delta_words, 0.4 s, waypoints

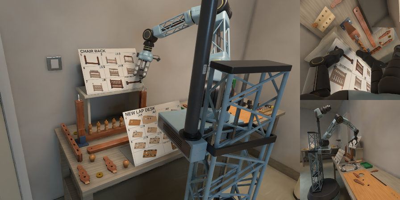R -38 348 1382, -16 97 -19, -11 -21 -97, 36, tips 0 -31 176, 30 124 157, 0 28 178, -30 122 159. Base. Camera 1469, 2 35 93, 100 -6 0

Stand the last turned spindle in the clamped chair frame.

R right 81 down 77 away 41 tipnear 4 ccw 10 tipleft 10 open 1t500500500i500500500m500501500r500503497
